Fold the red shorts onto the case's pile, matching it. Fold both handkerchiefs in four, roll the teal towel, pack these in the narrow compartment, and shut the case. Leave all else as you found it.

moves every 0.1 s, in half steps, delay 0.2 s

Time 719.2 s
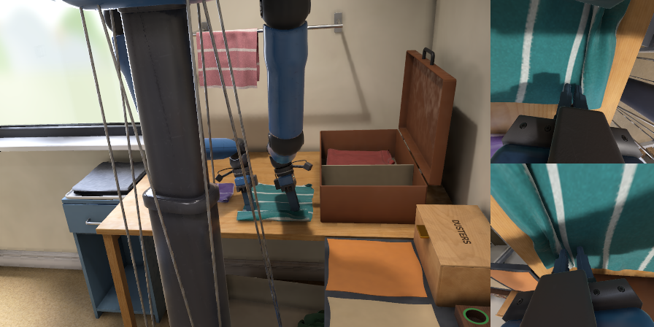C523 R531687584523594475515522596019e521599526 L491687588515595473485476404008e430601551

R499502493504500499505 L499500496501500502515
R499500493504500499500 L499500496501500502500
R499502493504500499504 L499502496502500499500
R499502496
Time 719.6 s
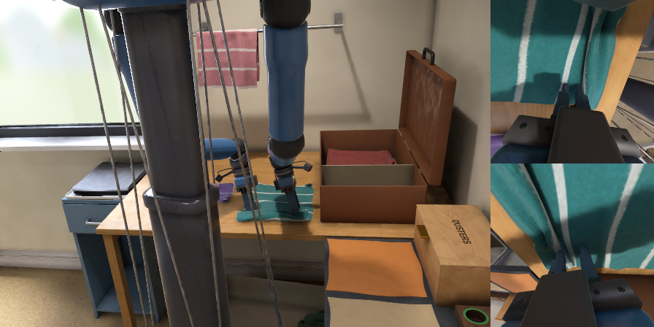C523 R531687583523595479515518597029e521600522 L491687587515596475485477404015e429601550

R499502496503500500505
R501502494503500500500
R501502494503500500504
R499500493
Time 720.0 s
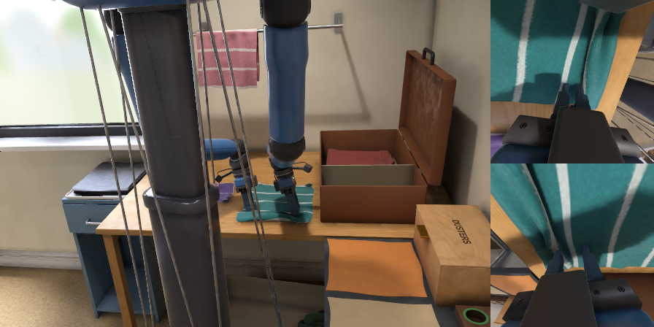C523 R531687582523595481515515598038e521600519 L491687587516596475484478404015e429601549

R501502494502500499500
hold
R500500497
hold
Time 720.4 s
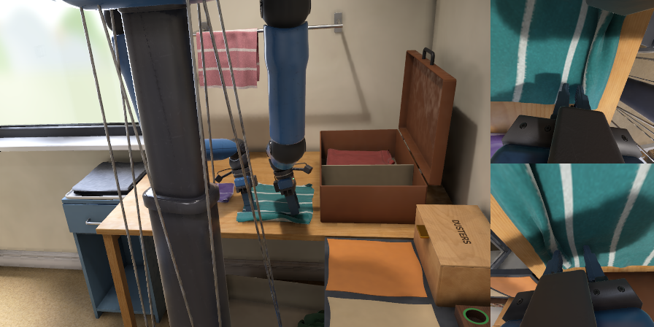C523 R531687581524596483515514598042e521601517 L491687587516596475484478404015e429601549

hold
hold
R500490503 L500490503503500500500
R501480504503502500500 L501478507506498501500
R502472509 L503470510507498499500
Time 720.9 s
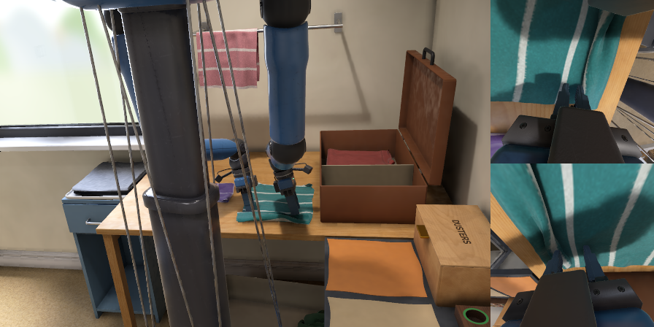C523 R531687581524596483515514598042e521601517 L491687587515596475484478404015e428601549

R503468513503500500500 L503468513507500499506
R504462520503500500500 L504462520507500499500
R505458527504500499500 L507456528509500498510
R505452535506500498500 L508452532510500500500
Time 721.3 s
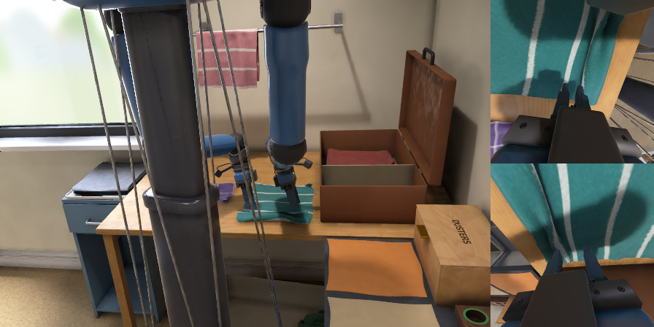C523 R531680583523596485516512598042e521601516 L491680590516597481485483403015e427601547

R505450537506500498500 L510450534510500500513
R508452540504500499500 L511452538510500497500
R509458542504500499500 L512458542509500498500
R507466546504500499500 L514468548507500499500
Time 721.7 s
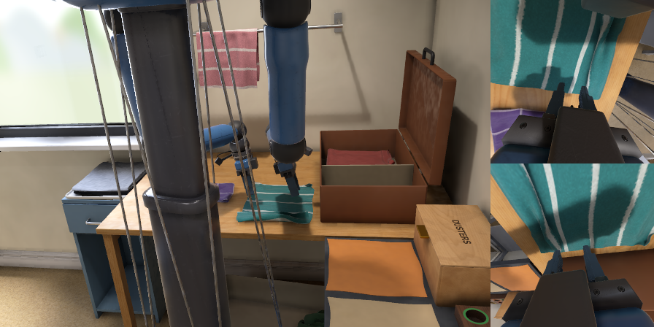C523 R532670591524596489516507598042e521600519 L493670597517598488485491402030e427601548

R508476550503500500500 L515476553504500499504
R510484556503500500500 L514484558503500500500
R510490559 L515490563503500500500
R510490559503500500500 L517490561
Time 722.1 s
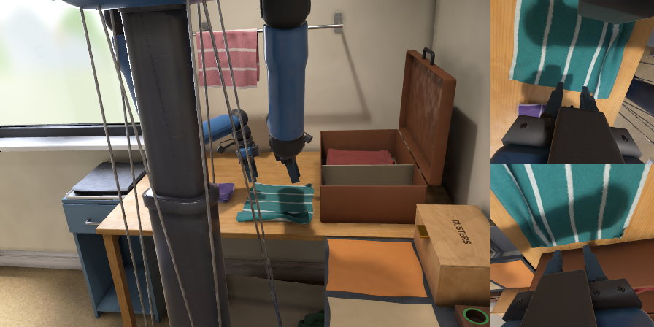C523 R534663601525597491516505599042e521598528 L496663608518598493485495401034e432600554

R509490558 L516490560503500500504
R509490558504500499500 L516490560
R509490558 L515490563503500500500
R510490556 L515488563504500499500
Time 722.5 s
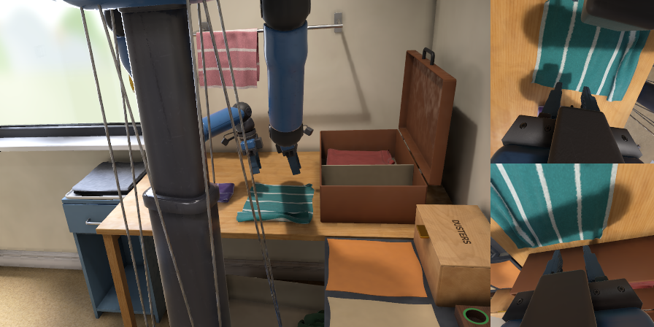C523 R536661614525597493516503599042e522593541 L499661621518598494485497401038e439597564

R512490558503500500500 L515490563504500499504
R510488559 L517490561
R508490553502500499500 L516490557
R506492532 L508494535502500499500
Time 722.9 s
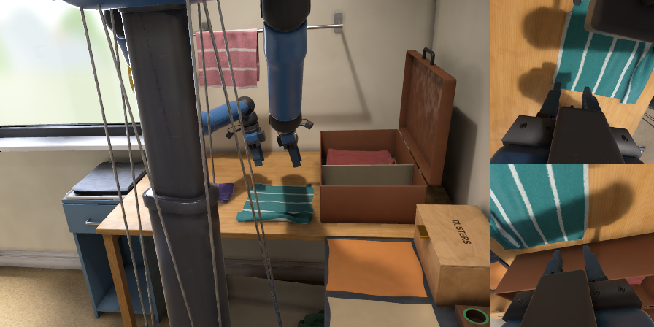C523 R539659627525597495516501599042e523586554 L503659635518598496485499401042e446592575

hold
R499498498503500500500
hold
hold
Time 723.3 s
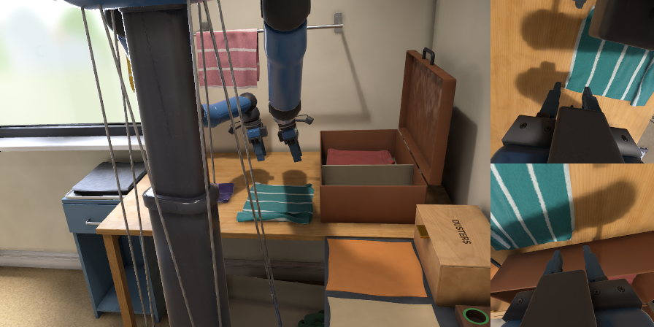C523 R540658633525597495516501599042e523583558 L504658642519598497485499401042e447590579

hold
hold
R501502502
L500500500
